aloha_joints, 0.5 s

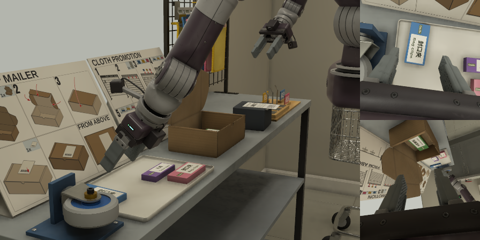R joints 37 24 22 101 -128 -67 35, 418 -252 258, 23 73 -64, -95 31 1, 50. L joints 47 38 41 69 80 29 57, 487 496 103, 60 -5 -80, -7 -100 1, 71. Torso joints 755. Base. Camera -54 1307 415, 43 -87 -23, -90 -44 0
[0.827, 0.670, 0.723, 1.209, 1.393, 0.505, 0.996, 0.76, 0.643, 0.418, 0.387, 1.755, -2.229, -1.166, 0.607, 0.53, 0.755, 0.000, 0.000, 0.000]

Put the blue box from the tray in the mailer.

[0.846, 0.692, 0.715, 1.181, 1.381, 0.531, 0.979, 0.76, 0.643, 0.418, 0.387, 1.756, -2.229, -1.165, 0.608, 0.53, 0.754, 0.000, 0.000, 0.000]
